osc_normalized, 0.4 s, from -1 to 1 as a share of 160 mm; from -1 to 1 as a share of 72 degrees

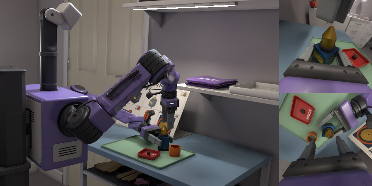R 566 -118 138, 10 7 -99, 44 89 11, 68. L 570 -105 46, 6 -98 -20, -100 -6 0, 70. Base. Camera -434 -1113 499, 63 76 -16, 77 -63 5

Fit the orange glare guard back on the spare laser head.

[-0.019, -0.111, 0.013, -0.042, -0.116, 0.565, -0.44, 0.000, 0.000, 0.000, 0.000, 0.000, 0.000, -0.28, 0.000, 0.000, 0.000]
